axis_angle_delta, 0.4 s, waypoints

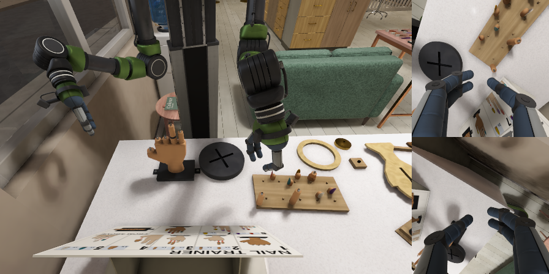R 353 -450 174, 20 7 -98, -92 -33 -21, 25, tips 0 -22 146, 12 21 147, -12 21 147. L 630 23 170, -7 2 -100, 98 21 -6, 23, tips 0 21 145, 12 -20 146, -12 -20 147. Camera 920 -194 584, -70 16 -69, 26 97 -3

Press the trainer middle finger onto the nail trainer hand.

right position: 0.0 0.0 0.0; gripper: 2.6; thumb: 0.0 0.0 0.0; index: 0.0 0.0 0.0; middle: 0.0 0.0 0.0
left position: 6.9 9.8 -6.0; rotation: -0.02 -0.25 0.97 18.1; gripper: 2.4; thumb: 0.0 0.0 0.0; index: 0.0 0.0 0.0; middle: 0.0 -0.1 0.0
